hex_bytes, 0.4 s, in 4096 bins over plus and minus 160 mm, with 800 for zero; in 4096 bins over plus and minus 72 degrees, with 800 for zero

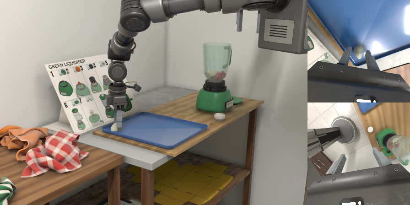R 370 130 1558, 0 100 0, -64 0 76, 82. L -136 491 1486, 0 100 0, 27 0 -96, 42. Camera 534, 0 26 96, 100 -1 0

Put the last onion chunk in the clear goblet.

80080080080080080040C7E78207227FC80A4F4793
